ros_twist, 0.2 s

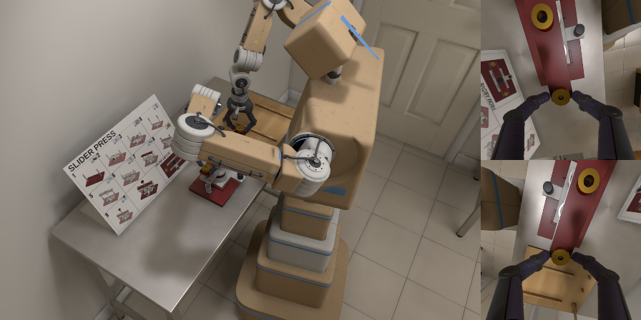R 309 -86 151, 0 0 -100, 100 2 0, 35, tips 0 -26 146, 0 25 146. L 365 126 150, 0 0 -100, -91 41 0, 34, tips 0 26 146, 0 -25 147. Base. Camera 3 922 1200, 19 -62 -76, -96 -29 0

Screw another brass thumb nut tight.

right_twist: {linear: {x: -0.004, y: -0.002, z: 0.001}, angular: {x: 0.00, y: 0.00, z: 0.02}}
right_gripper: {position: 0.035}
right_thumb: {thumb_x: 0.000, thumb_y: 0.000, thumb_z: 0.000}
right_index: {index_x: 0.000, index_y: 0.000, index_z: 0.000}
left_twist: {linear: {x: 0.000, y: 0.000, z: 0.000}, angular: {x: 0.00, y: 0.00, z: 0.00}}
left_gripper: {position: 0.034}
left_thumb: {thumb_x: 0.000, thumb_y: 0.000, thumb_z: 0.000}
left_index: {index_x: 0.000, index_y: 0.000, index_z: 0.000}
cmd_vel: {linear: {x: 0.000, y: 0.000}, angular: {z: 0.00}}
